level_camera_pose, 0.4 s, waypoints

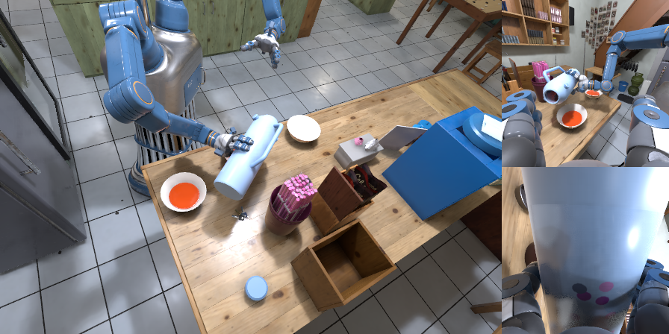R 85 750 563, 90 0 -44, -4 -100 -9, 103, tips 0 -60 117, 15 66 117, -15 66 117. L 125 596 957, -32 7 -94, -94 -12 31, 115, tips 0 72 116, 15 -71 117, -15 -71 117. Camera 954, 12 82 56, 99 -14 0
R521688391590500456496400491103t500500500i500500500m500500500 L531649489468507406406488531115t500500500i500500500m500500500

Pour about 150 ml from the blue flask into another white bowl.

R537686405586499449495400493088t500531499i500483503m503485503 L531649489468507406406489531115
